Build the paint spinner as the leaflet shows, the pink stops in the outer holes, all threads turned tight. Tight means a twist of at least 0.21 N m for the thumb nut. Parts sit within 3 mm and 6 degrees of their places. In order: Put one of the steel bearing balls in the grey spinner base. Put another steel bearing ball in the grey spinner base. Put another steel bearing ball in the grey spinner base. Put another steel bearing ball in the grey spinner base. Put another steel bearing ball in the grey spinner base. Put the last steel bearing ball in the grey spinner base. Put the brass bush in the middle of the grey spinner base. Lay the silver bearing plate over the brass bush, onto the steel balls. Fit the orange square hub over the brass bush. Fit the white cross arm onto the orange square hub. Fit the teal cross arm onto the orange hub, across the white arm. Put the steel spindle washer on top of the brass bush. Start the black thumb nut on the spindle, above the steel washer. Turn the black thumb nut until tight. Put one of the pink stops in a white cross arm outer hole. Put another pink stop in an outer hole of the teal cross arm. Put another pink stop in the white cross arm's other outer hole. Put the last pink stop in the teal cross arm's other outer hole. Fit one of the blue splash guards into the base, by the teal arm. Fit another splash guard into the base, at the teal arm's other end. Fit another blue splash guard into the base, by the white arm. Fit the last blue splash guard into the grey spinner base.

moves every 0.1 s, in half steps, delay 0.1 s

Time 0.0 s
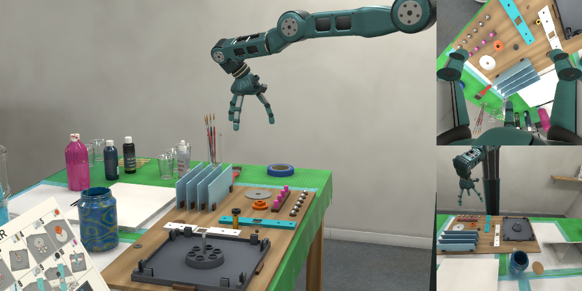C515 R523605727500600500400500492148t500416653i573542653m427542653e558527692

hold
B500500495
B500500484
B500500467
R502500504 B500500452
R503500505 B500500440
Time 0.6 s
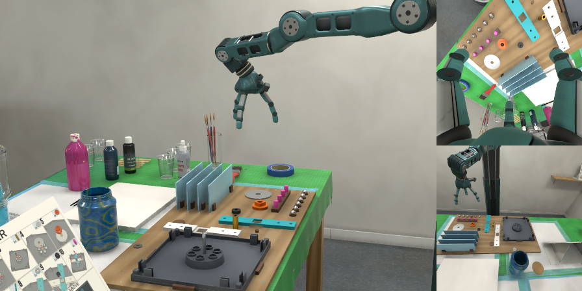C515 R528605734500600500400500498148t500416653i573542653m427542653e560527696

B500500433
B500500428
R503500500 B500500429
R502500499 B500500433
B500500441
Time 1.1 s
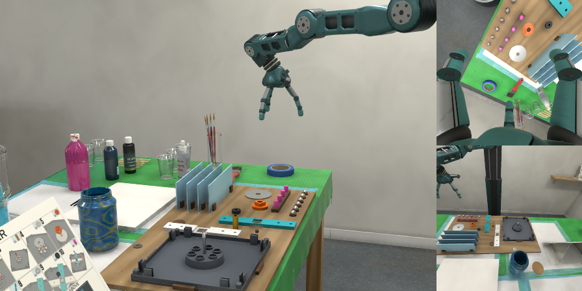C515 R551605761500600500402500521148t500416653i573542653m427542653e575527717

B500500453
B500500468
R497500497 B500500485
R494498495
hold
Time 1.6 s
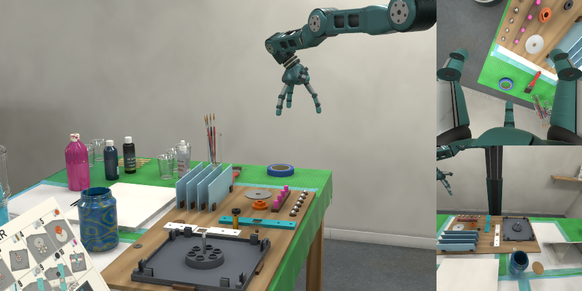C515 R569605774500600500406500535148t500416653i573542653m427542653e586527728

hold
hold
hold
R493502497497494503500t500501500i499500500m501500500
R480506489495486506500t500507500i494497500m506497500
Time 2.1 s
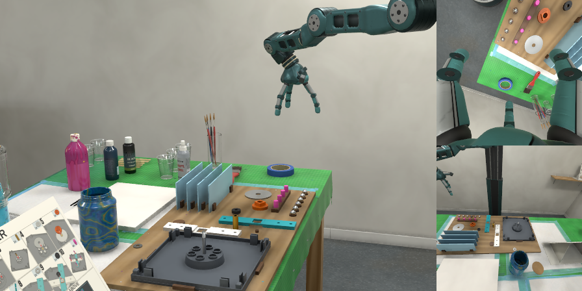C515 R568605774500600500406500535148t500416653i573542653m427542653e586527727

R467512484494476508500t500512500i490494500m510494500
R458518482491470511500t500511500i490494500m510494500
R454520481492466514500t500509500i491495500m509495500
R455522482493466512500t500506500i491495500m509495500
R457522481494466513500t500505500i491495500m509495500e489552481
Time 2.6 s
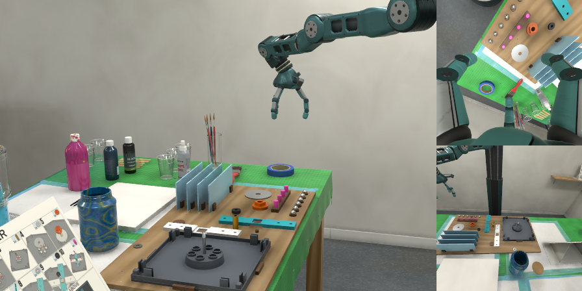C515 R558609769491599492401492511122t500430653i560535653m440535653e583532725

R461526479494466513500t500505500i491495500m509495500e491558480
R462522477496466512500t500506500i491495500m509495500e492550478
R463522476496464512500t500508500i491495500m509495500e493546477
R466522475497464510500t500508500i490494500m510494500e496546476
R469524472497464510500t500508500i490494500m510494500e497548475
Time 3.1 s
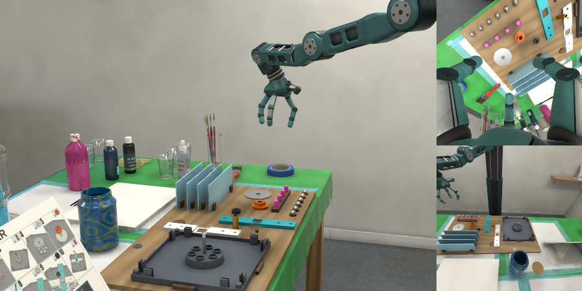C515 R548615763485597483404481479095t500440653i547527653m453527653e581544719

R474524472497464510500t500508500i490494500m510494500e501550470
R477522471500464510500t500508500i490494500m510494500
R479522468501464508500t500509500i489494500m511494500
R482520468501464508500t500512500i489494500m511494500
R485520467501464508500t500512500i489493500m511493500
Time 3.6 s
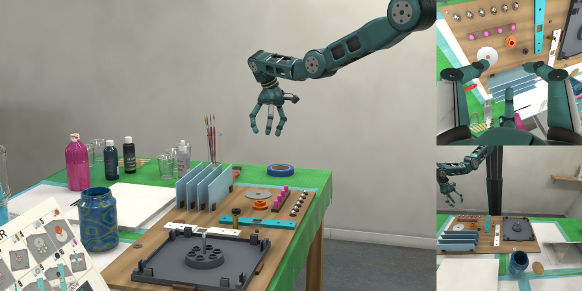C515 R541621755484596476418474449064t500453653i532518653m468518653e581558712

R489520466502464507500t500513500i489494500m511494500
R493518464502464507500t500513499i494497499m506497499
R496516463503464505500t500513499i496497499m504497499
R500516464503464505500t500505498i493496497m507496497
R504514463506462505500t500517493i476486487m524486487
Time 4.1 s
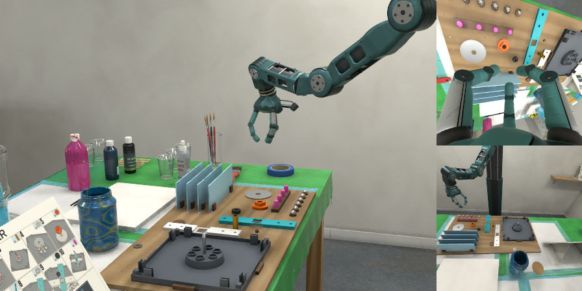C515 R539626745487596474442471424033t500473652i520512652m480512652e583570703

R509512461506462505500t500503501i500500501m500500501
R511510460507464503500t500500502
R513508462507464503500t500495502i508505504m492505504
R517508463509464502500t500499501i506503502m494503502
R521504461509464502500
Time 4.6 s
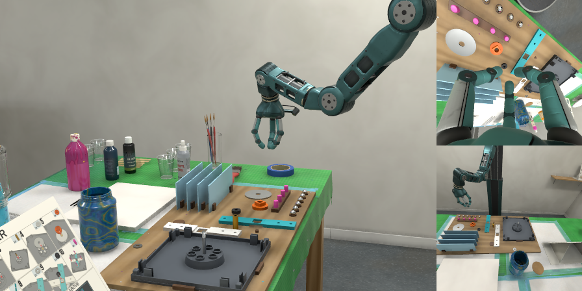C515 R542629735492597476472475407024t500477651i516510652m484510652e590583692

R524502460512464502500
R529500461512466502500
R531498461513466500500
R534492464513466500500
R537490463513466500500
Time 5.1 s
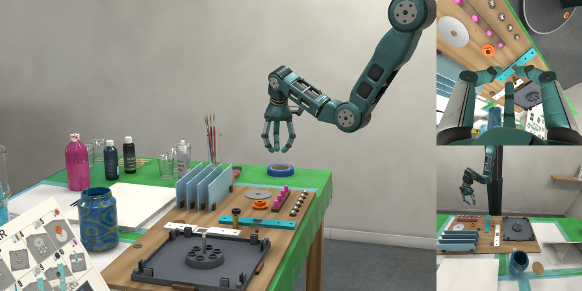C515 R548629726497599485501485401028t500477652i519511652m481511652e599593680

R540486463516466500500
R540484466516468500500
R534486474513476500500
R524490483508484499500
R512494492504492498500
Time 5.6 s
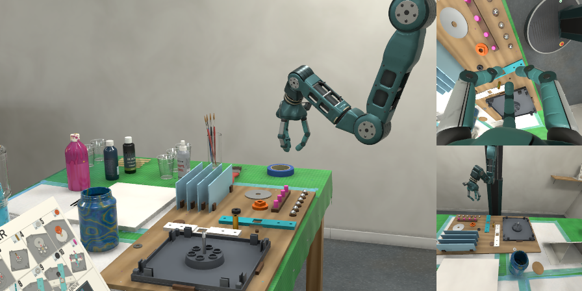C515 R559625717499600499530499405028t500477652i519511652m481511652e612600669

hold
hold
hold
hold
R500502500
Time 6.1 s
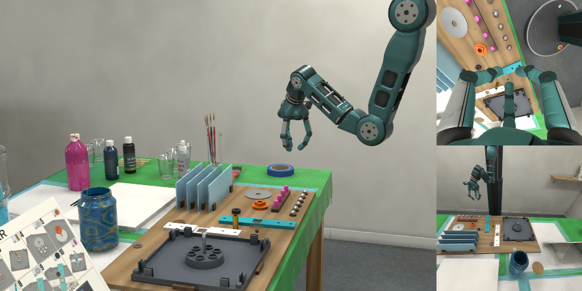C515 R560625717500600500532500405028t500477652i519511652m481511652e613600668

R500510500e500510500
R500522500e500524500
R500536500e500536500
R500544500e501542498
R500552500e505544497
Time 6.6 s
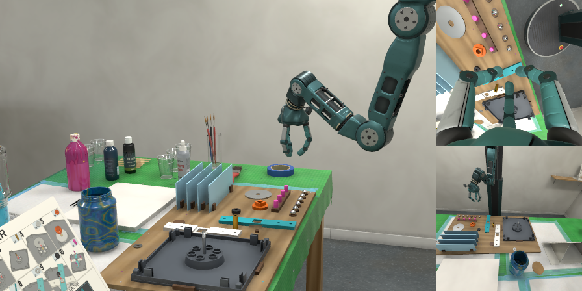C515 R560631717500600500532500405028t500477652i519511652m481511652e613605668

R500548500e504542498
R500542500e501542498
R500540500e500542500
R500542500e500542500
R500542500e501542498
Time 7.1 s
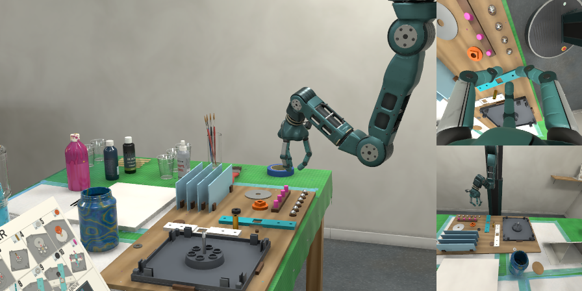C515 R560642717500600500532500405028t500477652i519511652m481511652e614616668

R500540500e500542500
R500540500e500542500
R500540500e500542500
R500542500e501542498
R500540500e500542500
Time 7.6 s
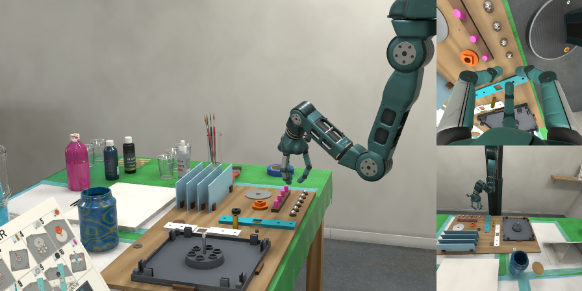C515 R560654717500600500532500405028t500477652i519511652m481511652e614627668

R500540500e500542500
R500542500e501542498
R500542500e501542498
R500540500e500542500
R500534500e497542500
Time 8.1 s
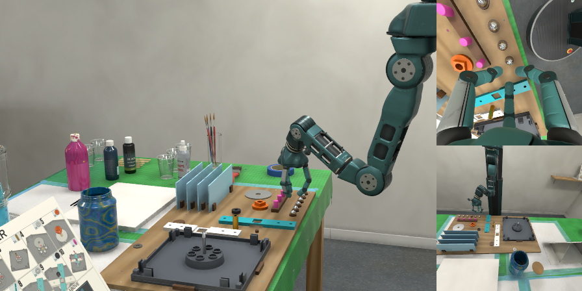C515 R560665717500600500532500405028t500477652i519511652m481511652e614638668

R500524500e495536503
R500512500e496520502
hold
hold
hold
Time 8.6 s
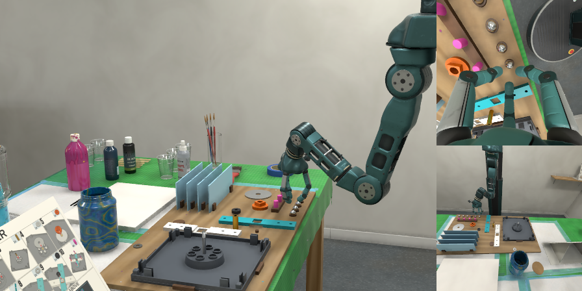C515 R560669717500600500532500405028t500477652i519511652m481511652e613645668

hold
R500524500
R500546500
R501554498
R500546500
R500530500
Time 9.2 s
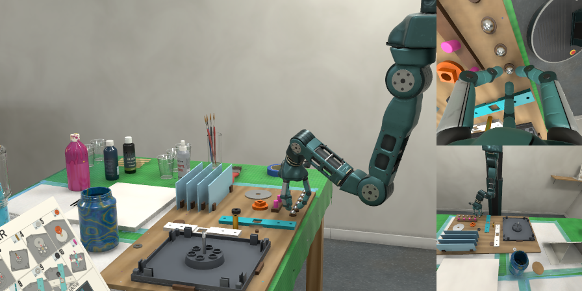C515 R560676717500600500532500405028t500477652i519511652m481511652e616646666

hold
hold
hold
Rt500505500i496498500m504498500
R500502500
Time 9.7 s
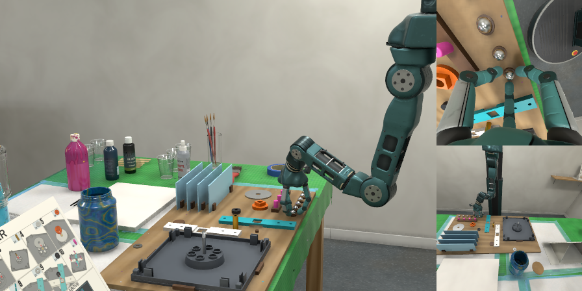C515 R560681717500600500532500405028t500477652i519511652m481511652e617646666

Rt500505500i496497500m504497500
Rt500505500i496497500m504497500
Rt500505500i496497500m504497500
R498496499t500505500i495497500m505497500
R497478495500498500500t500502499i496498498m504498498
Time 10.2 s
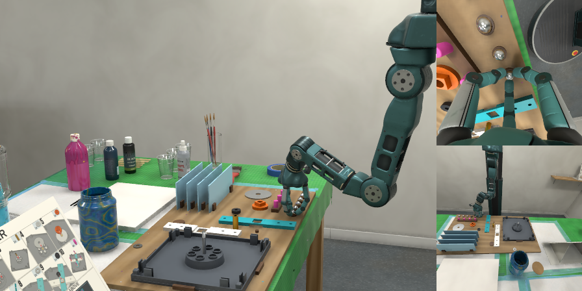C515 R560681717500600500532500405016t500484653i514508653m486508653e617646666

R487458487500494500500t500506497i492495495m508495495
R468442466500486500500t500509495i487493492m513493492
R451440446500480500500t500510494
R437446431500474500500t500509495
R431456426500472500500
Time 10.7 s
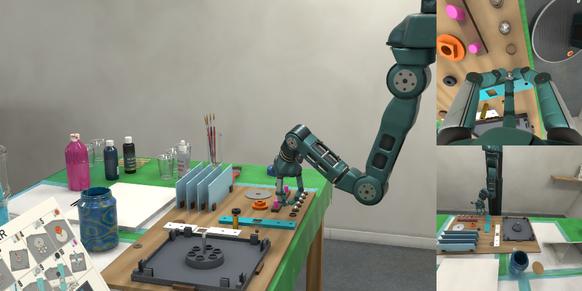C515 R552668708500600500543500410013t500485652i513508652m487507652e612645667

R426462423498470499500
R427468421498470499500
R426472420499470502500
R426476420499470502500
R426478420499468502500
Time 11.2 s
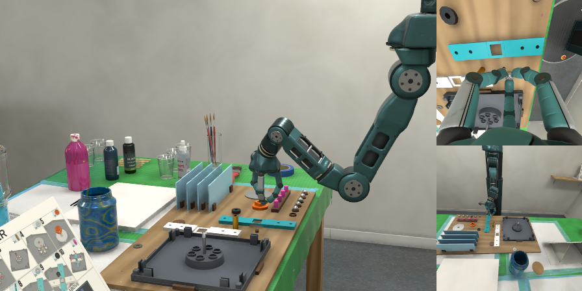C515 R533659687500600500566500425013t500485652i513508652m487507652e598641663

R426480420500468500500
R426482420500470500500
R424484419499470502500
R424486419499468502500
R424488419499468502500
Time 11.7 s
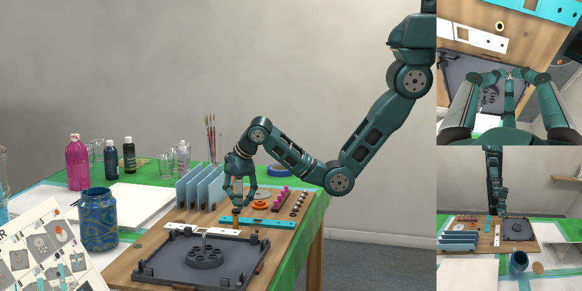C515 R513655665500600501585500447013t500485652i513508652m487507652e584634656

R426492417499468502500
R424494419499468502500
R424498419499468502500
R426500420499470502500
R427506421499470502500
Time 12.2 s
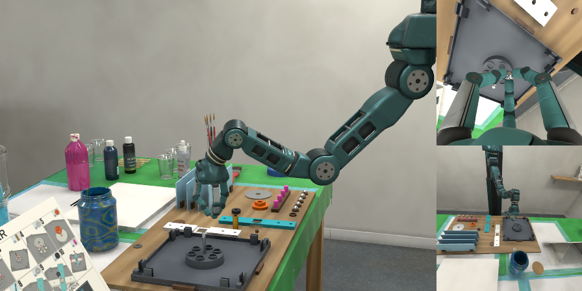C515 R493653643501600500597499474013t500485652i513508652m487507652e571622648

R431512426499472502500
R447522445499478502500
R466526465499486502500
R486518486
hold
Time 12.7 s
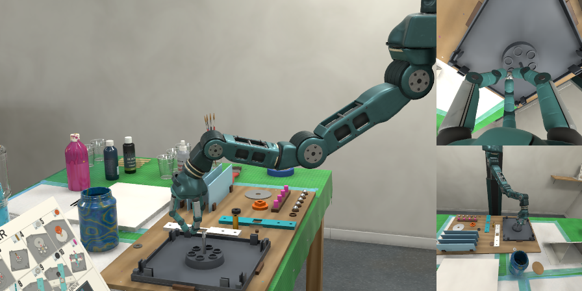C515 R479658628501600500600499494013t500485652i513508652m487507652e560607641

R499500502
hold
hold
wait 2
R502514501
R502532501
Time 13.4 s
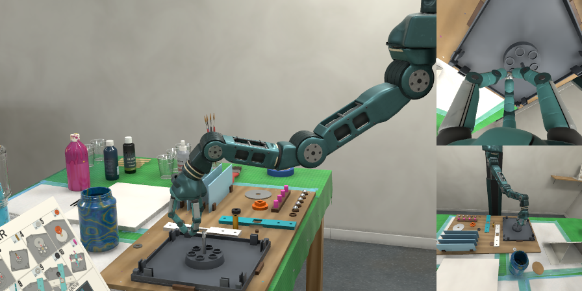C515 R479658628500600500600500493013t500485652i513508652m487507652e560607640

R500552503
R499562502
R500554500
R500538500500498503500
R500520500
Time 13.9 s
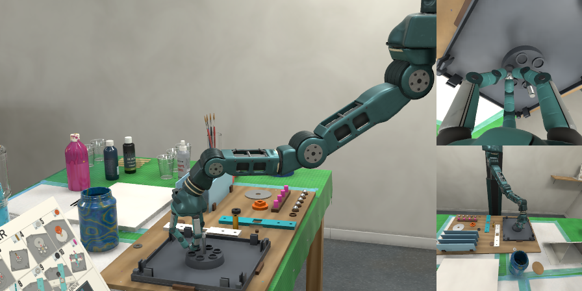C515 R479670628501600500600499493013t500485652i513508652m487507652e560607641

R502506501500500500500
hold
R500500500
hold
Rt500506497i491494495m509495495
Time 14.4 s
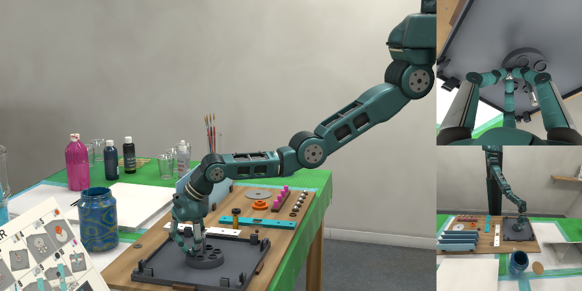C515 R479673629500600500600500494013t500485652i513508652m487507652e561608641

Rt500502499i497498498m503498498
R500500500t500499500i501500500m499500500
Rt500499500i501501500m499501500
R500496500t500498500i501501500m498501500
R500476500t500498500i502501500m498501500
R502450501t500495500i504503500m495503500
